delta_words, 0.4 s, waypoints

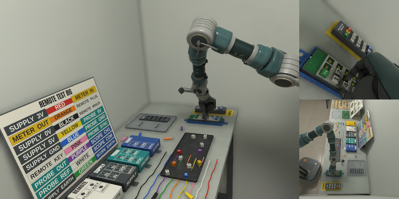R 252 519 1190, 7 100 -6, 45 2 89, 10, tips 15 29 125, 15 64 126, 7 44 70, -10 41 62, -22 40 56. Base. Camera 561, -3 32 95, 100 10 0

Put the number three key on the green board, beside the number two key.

R up 11 near 1 open 1t500499500i500500500m500500503r500500503l501499503 B500500500
